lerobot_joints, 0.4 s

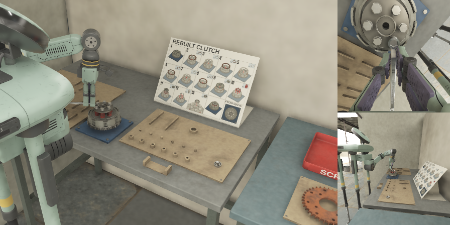R joints -89 108 62 123 53 108 6, 509 127 123, -14 0 -99, -75 -65 10, 10. Torso joints 584. Base. Camera -301 -855 856, 68 50 -53, 61 -79 3
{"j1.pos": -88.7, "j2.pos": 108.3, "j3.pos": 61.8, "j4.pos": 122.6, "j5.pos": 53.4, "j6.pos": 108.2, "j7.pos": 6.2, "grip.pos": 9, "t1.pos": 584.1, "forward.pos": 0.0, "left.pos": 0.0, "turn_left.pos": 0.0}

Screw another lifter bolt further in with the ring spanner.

{"j1.pos": -85.2, "j2.pos": 108.8, "j3.pos": 61.5, "j4.pos": 123.4, "j5.pos": 59.9, "j6.pos": 108.3, "j7.pos": 60.0, "grip.pos": 0, "t1.pos": 584.7, "forward.pos": 0.0, "left.pos": -0.1, "turn_left.pos": 0.0}
